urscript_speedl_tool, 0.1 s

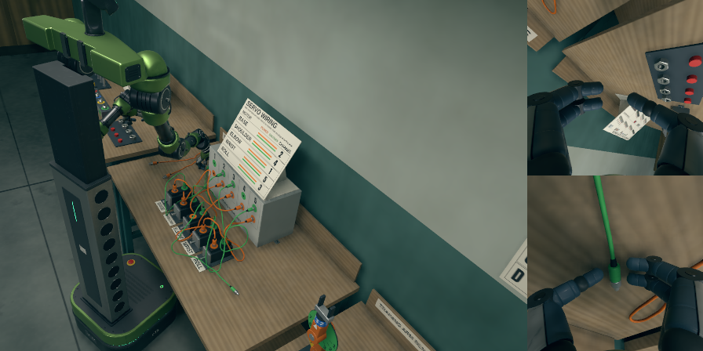R -171 1356 1865, -3 99 13, -100 -4 4, 29, tips 0 -24 129, 12 22 130, -12 22 130. L -566 1129 1959, 31 74 60, -93 36 4, 30, tips 0 24 129, 12 -23 131, -12 -23 131. Base. Camera 1359, 7 59 81, 99 -11 0

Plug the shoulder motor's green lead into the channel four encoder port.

speedl(in_tool([-0.002, -0.001, 0.005, 0.00, 0.00, 0.00]), a=5) # right
rq_move(197) # right
set_thumb([0.000, 0.000, 0.000]) # right
set_index([0.000, 0.000, 0.000]) # right
set_middle([0.000, 0.000, 0.000]) # right
speedl(in_tool([0.000, 0.000, 0.000, 0.00, 0.00, 0.00]), a=5) # left
rq_move(194) # left
set_thumb([0.000, 0.000, 0.000]) # left
set_index([0.000, 0.000, 0.000]) # left
set_middle([0.000, 0.000, 0.000]) # left
set_base([0.000, 0.000, 0.00])
